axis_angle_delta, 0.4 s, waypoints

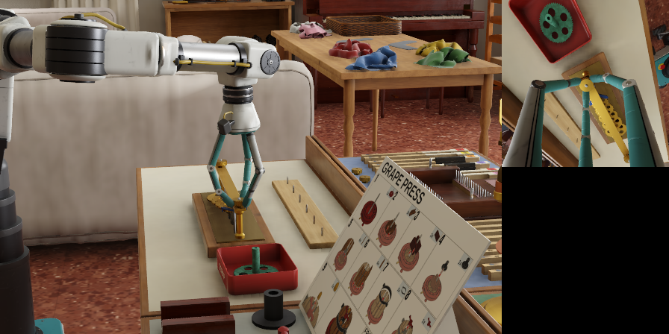R 502 -405 112, 0 0 -100, -43 90 0, 21, tips 0 -16 198, 18 6 199, -13 9 199. Camera 84 -1964 616, 26 93 -26, 96 -28 -2

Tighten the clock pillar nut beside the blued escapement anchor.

position: -0.1 0.1 0.0; rotation: 0.06 0.87 -0.49 0.1; gripper: 2.6; thumb: 0.0 -0.3 0.0; index: 0.2 0.3 0.0; middle: -0.2 0.1 0.0
